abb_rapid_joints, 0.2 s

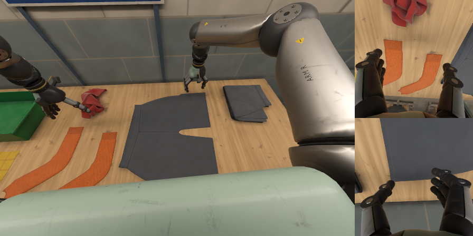R joints 106 11 -130 61 -65 31 52, 669 -159 112, 0 0 -100, 0 100 0, 81, tips 0 -53 145, 23 46 147, 0 46 147, -23 46 147. L joints -33 130 14 102 -57 27 -143, 493 463 171, 0 0 -100, 0 -100 0, 126, tips 0 76 145, 23 -74 147, 0 -74 147, -23 -74 147. Torso joints 708. Base. Head -5 57. Camera 125 -5 621, 54 -5 -84, -9 -100 0
T_ROB_R: MoveAbsJ [106.4,11.0,-129.6,61.2,-64.7,31.2,51.6], vmax, fine, tool0;
T_ROB_R: g_MoveTo 80.6;
T_ROB_R: Set_thumb [0.0,-52.5,145.4];
T_ROB_R: Set_index [23.0,45.7,146.6];
T_ROB_R: Set_middle [0.0,45.7,146.6];
T_ROB_R: Set_ring [-23.0,45.7,146.6];
T_ROB_L: MoveAbsJ [-33.1,130.0,13.7,101.9,-57.2,26.6,-143.4], vmax, fine, tool0;
T_ROB_L: g_MoveTo 126.1;
T_ROB_L: Set_thumb [0.0,75.7,144.9];
T_ROB_L: Set_index [23.0,-74.1,146.5];
T_ROB_L: Set_middle [0.0,-74.1,146.5];
T_ROB_L: Set_ring [-23.0,-74.1,146.5];
Set_torso [707.5];
Set_base [0.0,0.0,0.0];
Set_head [-5.0,57.0];

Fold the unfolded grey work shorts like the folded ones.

T_ROB_R: MoveAbsJ [103.5,12.0,-127.5,57.0,-66.8,29.2,46.8], vmax, fine, tool0;
T_ROB_R: g_MoveTo 72.8;
T_ROB_R: Set_thumb [0.0,-48.5,145.4];
T_ROB_R: Set_index [23.0,42.2,146.6];
T_ROB_R: Set_middle [0.0,42.2,146.6];
T_ROB_R: Set_ring [-23.0,42.2,146.6];
T_ROB_L: MoveAbsJ [-33.2,130.0,13.7,101.9,-57.2,26.6,-143.4], vmax, fine, tool0;
Set_base [0.1,-0.1,0.0];
Set_head [-4.9,56.9];
